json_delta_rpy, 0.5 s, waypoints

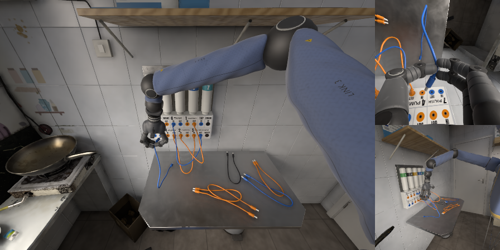R 712 269 285, 10 17 -98, -16 98 15, 0, tips 0 -12 160, 15 7 161, -15 7 160. Base. Head 7 31. Camera 147 10 773, 85 11 -52, 13 -99 0

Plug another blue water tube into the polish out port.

{"arm": {"position": {"x": -100.9, "y": -26.1, "z": 96.6}, "rotation": {"roll": -3.5, "pitch": -2.0, "yaw": -0.6}, "thumb": {"thumb_x": 0.0, "thumb_y": 5.2, "thumb_z": -3.2}, "index": {"index_x": 0.0, "index_y": -5.0, "index_z": -2.5}, "middle": {"middle_x": 0.0, "middle_y": -3.1, "middle_z": -1.3}}, "base": {"forward": -0.2, "left": 0.0, "turn_left": 0.0}, "head": {"pan": -0.1, "tilt": 0.1}}
